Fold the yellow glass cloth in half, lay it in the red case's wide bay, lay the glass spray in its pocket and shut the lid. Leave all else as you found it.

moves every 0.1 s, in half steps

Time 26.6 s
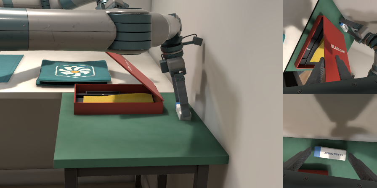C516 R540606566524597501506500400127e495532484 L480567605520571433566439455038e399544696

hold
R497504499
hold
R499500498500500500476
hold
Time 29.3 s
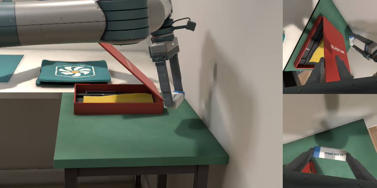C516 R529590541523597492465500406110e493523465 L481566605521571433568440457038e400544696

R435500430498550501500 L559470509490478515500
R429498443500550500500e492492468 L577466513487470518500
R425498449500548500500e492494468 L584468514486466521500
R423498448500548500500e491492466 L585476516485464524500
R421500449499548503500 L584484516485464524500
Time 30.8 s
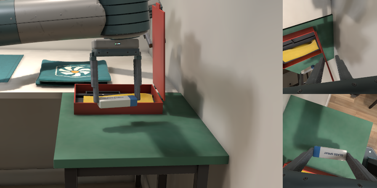C516 R488591537507597477405500469110e493520466 L518562613534565432593469517038e417540686

R462502636502510499500
R463502638502510499500
R463502638502510499500
R464502637502510499500
R464502635502510499500
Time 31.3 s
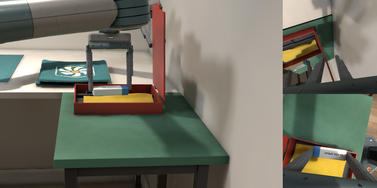C516 R480592566506597476403500476110e493520496 L518562613534565432593469517038e417540686

R464500635502512499500
R464502635502512499500
R464502633502510499500
R469508621502508499500
R474514605502506499500
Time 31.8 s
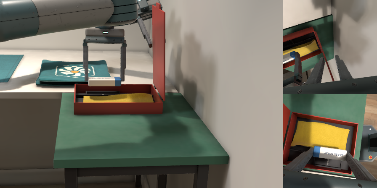C516 R473593594504597475401500484110e486522524 L518562613534565432593469517038e417540686

R483518575
R489518547
R495512521
hold
hold
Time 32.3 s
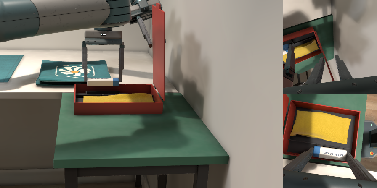C516 R472596602504597476401500485110e481524534 L518562613534565432593469517038e418540686

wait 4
L497498499
hold
hold
hold
R502508499512502498500
R505520502525502496500
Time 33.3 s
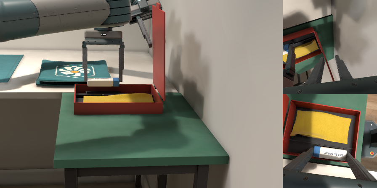C516 R472596602504597477401501485110e482525533 L518562613534565432593469517038e417540687

R504528500531500495500
R502528499532498496500
R498524496
R494516494
R490508490504500500500
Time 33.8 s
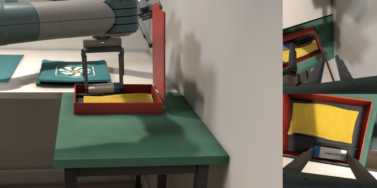C516 R473602602507600495401506485110e487528523 L518562613534565432593469517038e417540687

R488504486500500500500
R491504487492500502500
R496506493483502502500
R498512496475500504500
R497514499472500503500
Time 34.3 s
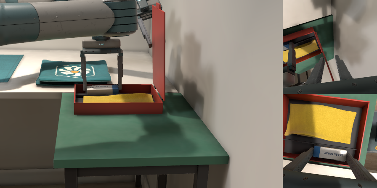C516 R472604602505599489401504486110e486529526 L518562613534565432593469517038e417540687

R499512498474500503500
R499508498481500503500
R498504496489500501500
hold
hold
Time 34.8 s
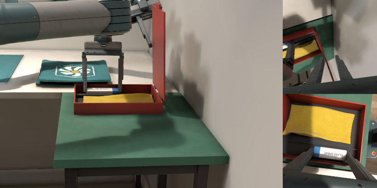C516 R472606602503597477401500485110e482530534 L518562613534565432593469517038e417540686

hold
R499498498500500500500
hold
hold
hold
R498498496500500500514
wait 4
R499492498
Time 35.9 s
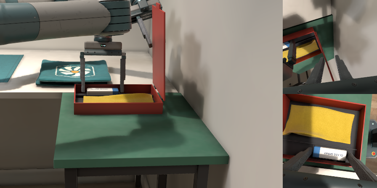C516 R472606602503597476401500485124e482530534 L518562613534565432593469517038e417540687

R499486498
R503472496504500498500
R505458493507500501500
R524454481517500502500
R546458467530500505500
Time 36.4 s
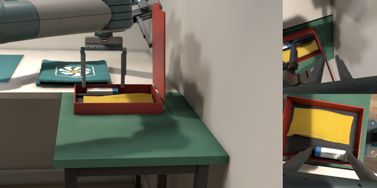C516 R473600601503598480401500485124e484527530 L518562613534565432593469517038e417540687

R568472452540500506500
R579486444544500506460
R582502440545500508460
R580512441547500507460
R568524450545500508460
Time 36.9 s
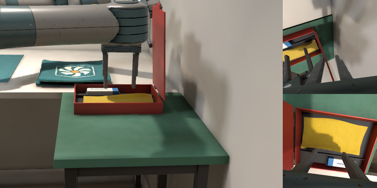C516 R489598590499599510401500485084e494531498 L518562613534565432593469517038e417540687

R553532460540502506460
R535536481530502505500
R517534502520500503500
R505526522
R496516534
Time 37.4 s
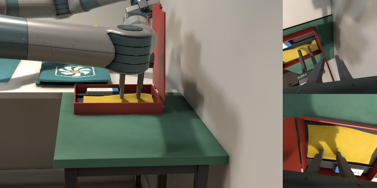C516 R496605587495595530401500485044e495543482 L518562613534565432593469517038e417540687

R492508540
R492504540
R494502531
R496496518
R495480503497500499500
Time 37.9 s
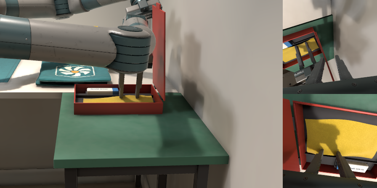C516 R495606595495595531401500485044e495544489 L518562613534565432593469517038e417540687

R494458489493500499500
R484434474487500498500
R474420460482500496500
R475434461485500497500
R481460474
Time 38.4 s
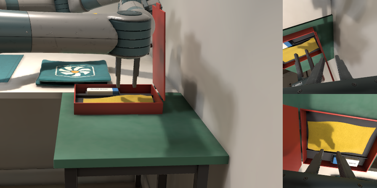C516 R492594590497597523401501485044e495534490 L518562613534565432593469517038e417540687

hold
R497494495
hold
hold
R496492484
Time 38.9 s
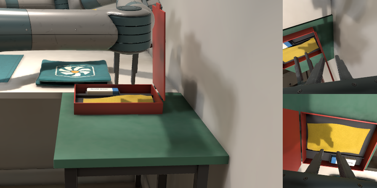C516 R491593589497598521401500485044e495532490 L518562613534565432593469517038e417540687

R495486464497500499500
R493476431495500498500
R489468404490500498540
R488466380487500498540
R485468365486500499540e493466406
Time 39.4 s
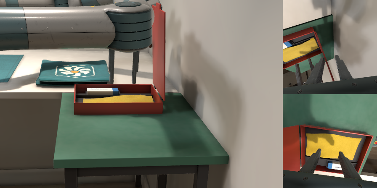C516 R490588575498599517401501485076e495528479 L518562613534565432593469517038e417540687

R485474358484500500540 L494498497500502500500
R485478354484500500540 L489498497503504496500
R485480354484500500514 L478500493505512493500
R482482353483500498500 L467500493507518487500
R484484356486500499500 L455498488509524484500
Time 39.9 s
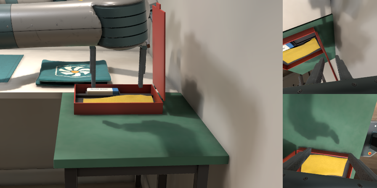C516 R487584546500600506401500485128e492523457 L515563613533565432593465511038e416541687

R484486364488500499500 L445494486512530480500
R485488383491500500500e466494407 L435488485515534478500
R489490408e469494426 L426484481516536475500
R493494440 L414482480516538475500
R495496469 L403486479516538475500
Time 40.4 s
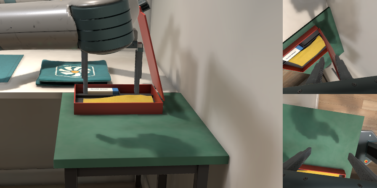C516 R485582523500600501401500485128e485522438 L502560609528567432586450486038e410541691

L390496477516540475500
L383506476515540476500
L376520476515540476500e438506529
L375534474515540476500
L375552474516538475500
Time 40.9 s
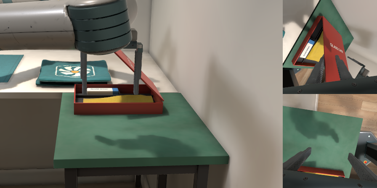C516 R484581522500600500401500485128e484522437 L478563605522571433567439458038e398542697

L380566476517538477500
L394580480517538477500
R499500498 L409590483515538478500
L429596490514538479500
L448596496514536479500
